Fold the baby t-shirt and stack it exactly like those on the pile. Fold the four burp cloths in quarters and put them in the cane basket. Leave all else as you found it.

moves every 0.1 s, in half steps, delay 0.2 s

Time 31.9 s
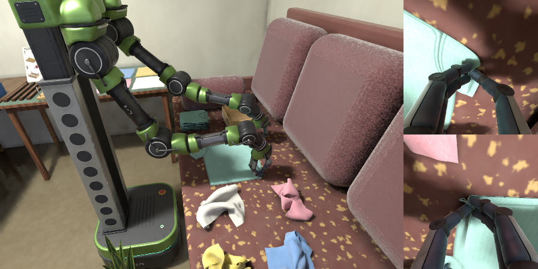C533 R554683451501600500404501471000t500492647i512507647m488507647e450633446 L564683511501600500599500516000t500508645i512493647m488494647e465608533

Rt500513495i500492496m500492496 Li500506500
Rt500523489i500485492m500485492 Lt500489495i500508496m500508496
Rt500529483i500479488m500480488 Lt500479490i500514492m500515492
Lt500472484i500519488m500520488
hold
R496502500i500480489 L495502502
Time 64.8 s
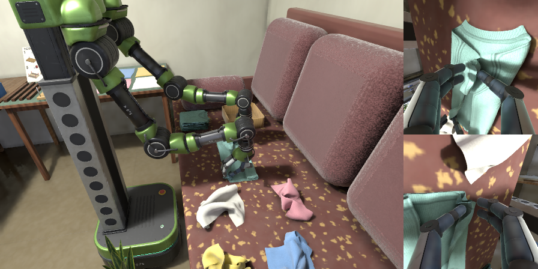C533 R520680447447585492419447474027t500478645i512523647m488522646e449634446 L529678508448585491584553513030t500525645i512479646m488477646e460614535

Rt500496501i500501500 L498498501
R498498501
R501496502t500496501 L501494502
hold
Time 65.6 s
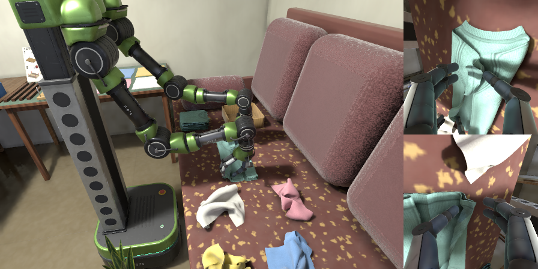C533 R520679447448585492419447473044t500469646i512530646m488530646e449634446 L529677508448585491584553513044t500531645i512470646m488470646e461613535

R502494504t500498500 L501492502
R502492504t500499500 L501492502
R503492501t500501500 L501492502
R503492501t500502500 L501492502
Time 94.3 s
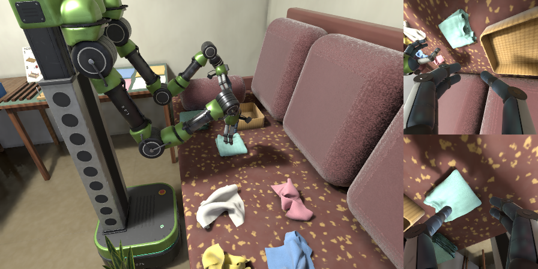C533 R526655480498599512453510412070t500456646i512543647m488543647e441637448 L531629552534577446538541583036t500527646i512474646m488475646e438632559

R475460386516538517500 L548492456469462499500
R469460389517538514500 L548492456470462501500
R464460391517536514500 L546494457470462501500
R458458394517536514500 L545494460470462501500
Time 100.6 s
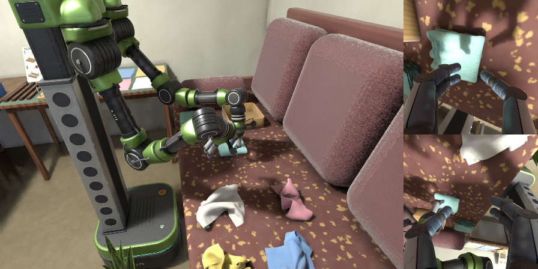C533 R510637434494591542412515455070t500456646i512543647m488543647e434638434 L530665485494594534514534407036t500527646i512474646m488475646e455614524

hold
L498520505
L496542511
L495560513
L495562513
L496554511
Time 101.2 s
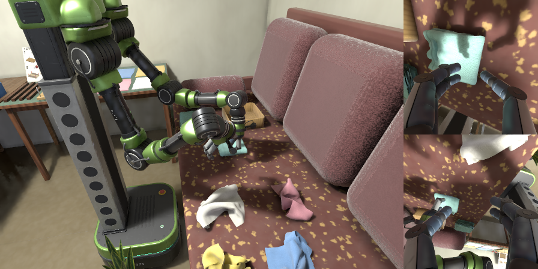C533 R510637434494591542412515455070t500456646i512543647m488543647e434638434 L530670486494594534514534407036t500527646i512474646m488475646e454615524

L496540506
L497530503
L497524503
L497522503
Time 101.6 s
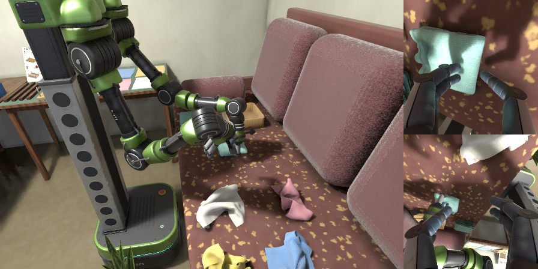C533 R510637434494591542412515455070t500456646i512543647m488543647e434638434 L530678488494594534514534407036t500527646i512474646m488475646e454616525

L497520503
L498516501
L498508501
hold
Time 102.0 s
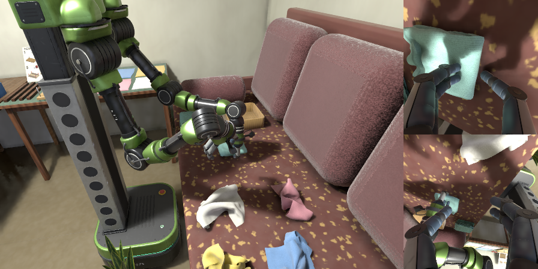C533 R510637434494591542412515455070t500456646i512543647m488543647e434638434 L530681488494594534514534407035t500526645i512474646m488474646e454616525

hold
L497504503t500500501i500501500m500501500
L498506505t500496500i500504500m500505500
hold
L497506508t500496500i500504500m500505500
L496506506t500496500i500504500m500505500
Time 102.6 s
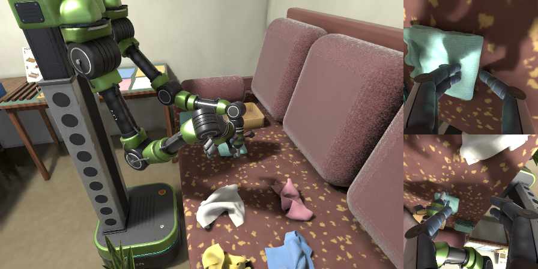C533 R510637434494591542412515455070t500456646i512543647m488543647e434638434 L530682487495594533514534407029t500523645i512476646m488477647e454616525

Lt500497501i500504500m500505500
L496504506t500497501i500505500m500505500
Lt500497501i500505500m500505500
L496504506t500496500i500505500m500505500
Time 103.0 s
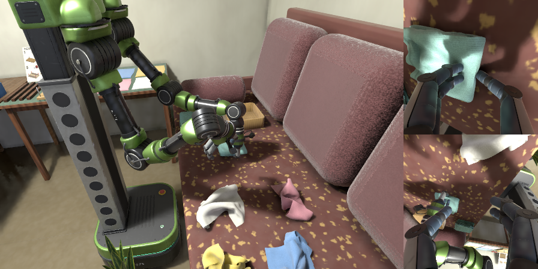C533 R510637434494591542412515455070t500456646i512543647m488543647e434638434 L530682488495594533514534407019t500517645i512480646m488482647e454616525

Lt500496500i500505500m500505500
L497504503t500496500i500505500m500506500
L497504503t500496501i500506500m500506500
Lt500496500i500506499m500506499
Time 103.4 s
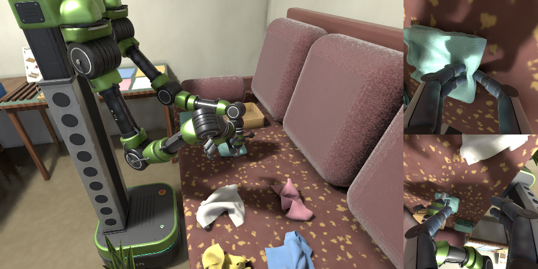C533 R510637434494591542412515455070t500456646i512543647m488543647e434638434 L530683488495594534514534407010t500512645i512483647m488486647e454616525

Lt500495500i500507499m500507499
Lt500494500i500503499m500507499
Lt500494500m500507499
Lt500497499i500504499m500504499
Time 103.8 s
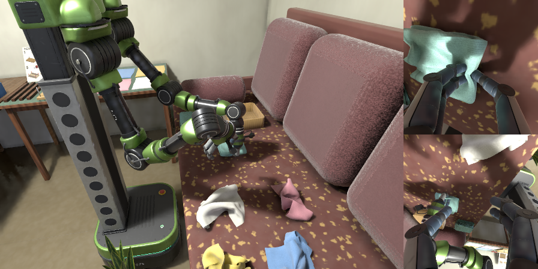C533 R510637434494591542412515455070t500456646i512543647m488543647e434638434 L530683489495594534514534407005t500509646i512485648m488490648e454616525

Lt500488494i500512496m500512495
Lt500479487i500520492m500520490
Lt500474483i500525489m500525487
Lt500476485
hold
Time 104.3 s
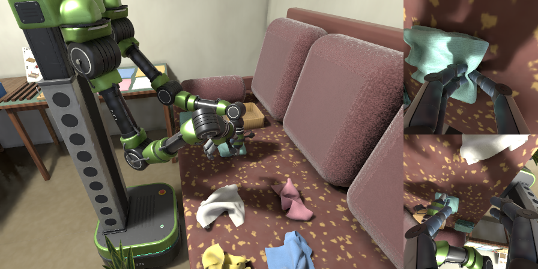C533 R510637434494591542412515455070t500456646i512543647m488543647e434638434 L530682489495594534514534407000t500505645i512487647m488491648e454616525

L495500504498500501500i500521490
L496482506493500499500
L495466509486500498500
L494452511483500497500
L496446515481500497500
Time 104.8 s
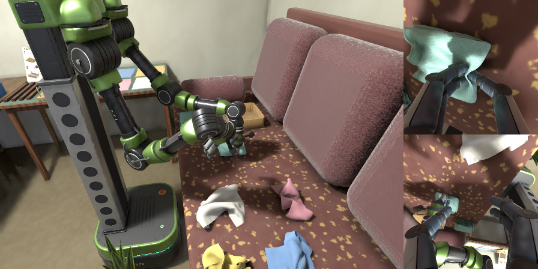C533 R510637434494591542412515455070t500456646i512543647m488543647e434638434 L530681489495595531514532406000t500504644i512489646m488491647e453618527

L496444515481500497500
L497446517481500497500
L497446517481500497500
L496452515484500498500
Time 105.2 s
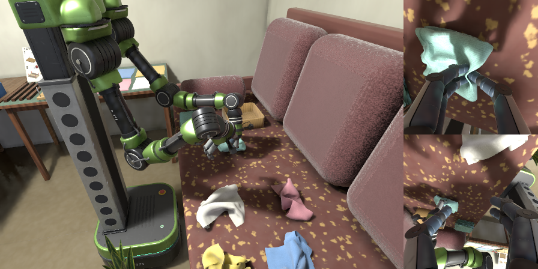C533 R510637434494591542412515455070t500456646i512543647m488543647e434638434 L529673491496597522515522404000t500504644i512489646m488492647e450621530

L496466511
hold
hold
hold
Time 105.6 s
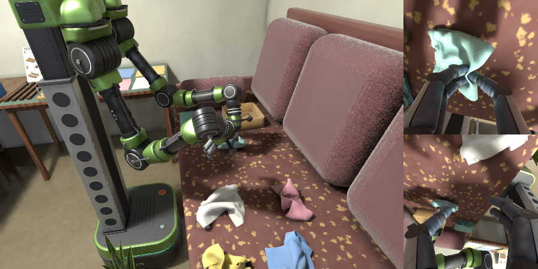C533 R510637434494591542412515455070t500456646i512543647m488543647e434638434 L529666492497599514515514402000t500504644i512489646m488492647e449623534

hold
hold
L497498503
hold
L497500503
L497500503
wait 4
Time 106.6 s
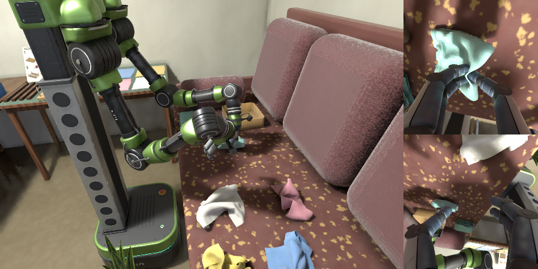C533 R510637434494591542412515455070t500456646i512543647m488543647e434638434 L529666493497599514515514402000t500504644i512489646m488492647e449623534

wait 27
L497480512494500496500
L494462525489500494500
L492448535485500491500
L491444539485500491500
L491442539485500491500
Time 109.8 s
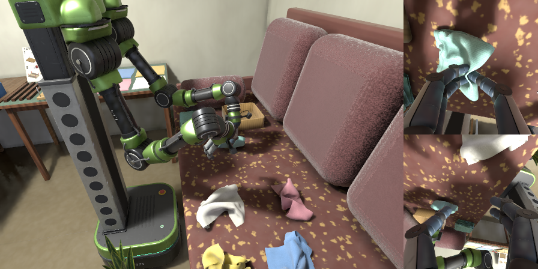C533 R510637434494591542412515455070t500456646i512543647m488543647e434638434 L529663495499599511515511402000t500504644i512490646m488492647e448624535

L491442539485500491500
L489442543491498489500
L485442549495494489500
L483442554499492487500
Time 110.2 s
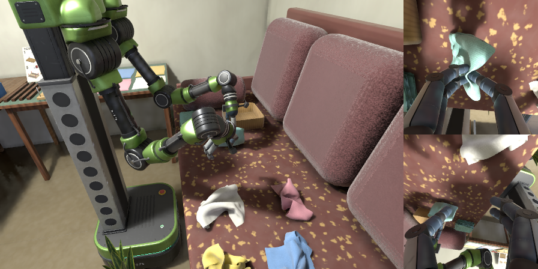C533 R510637434494591542412515455070t500456646i512543647m488543647e434638434 L528654501504600502515501401000t500504644i512490646m488492647e445627540

L482442557501490487500
L479442556502490486500
L481444555501488487500
L481450555499480487500
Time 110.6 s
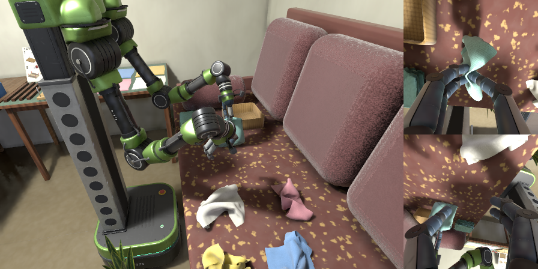C533 R510637434494591542412515455070t500456646i512543647m488543647e434638434 L526645509512599501520499402000t500504644i512490646m488492647e441629543

L481458555498472490500
L481464555496466491500
L480468553494464492500
L480468553493464490500
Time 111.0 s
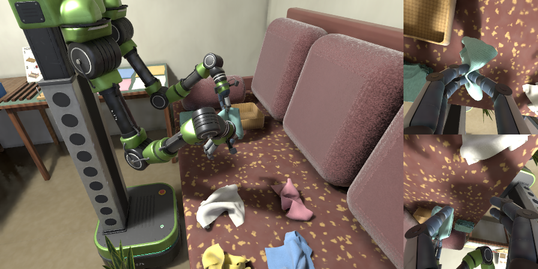C533 R510637434494591542412515455070t500456646i512543647m488543647e434638434 L523636519519598502533496406000t500504644i512490646m488492647e437632547

L480468553493462490500
L482468552493462490500
L480470553494462492500
L480476553492464493500
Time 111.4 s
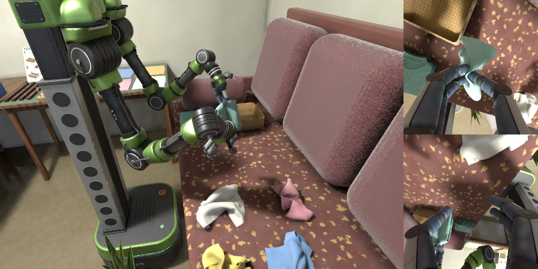C533 R510637434494591542412515455070t500456646i512543647m488543647e434638434 L520631527523597503552490415000t500504644i512490646m488492647e432634550

L480482553492464493500
L481488555490464492500
L480490553490464492500
L479492556490464492500
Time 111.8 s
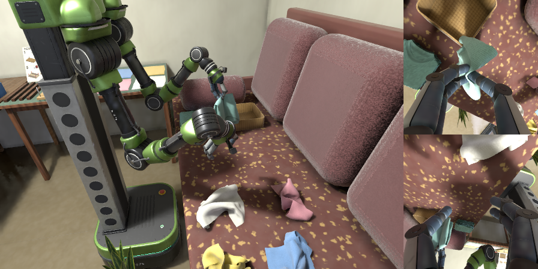C533 R510637434494591542412515455070t500456646i512543647m488543647e434638434 L517628536527596503567484428000t500504644i512490646m488492647e428636552

L478490554490464493500
L479490556492464493500
L480490553492464493500
L480492553491464491500
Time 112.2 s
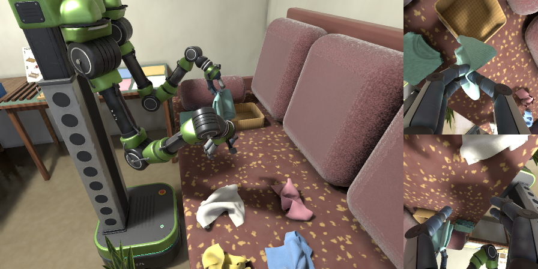C533 R510637434494591542412515455070t500456646i512543647m488543647e434638434 L514627544530595503579477444000t500504644i512490646m488492647e422638554

L478492554490464492500
L479494556490466493500
L477496556489466494500
L477500556489466494500
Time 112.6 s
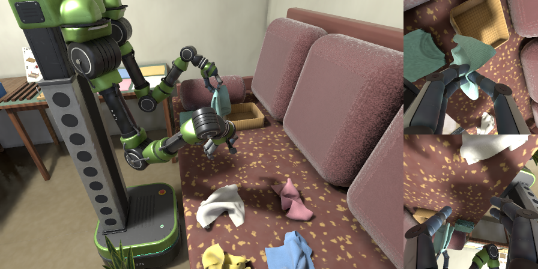C533 R510637434494591542412515455070t500456646i512543647m488543647e434638434 L511625553534594504588471462000t500504644i512490646m488492647e416639555

L477500556489466494500
L475502557489466494500
L477500556489466494500
L475502557489466496500
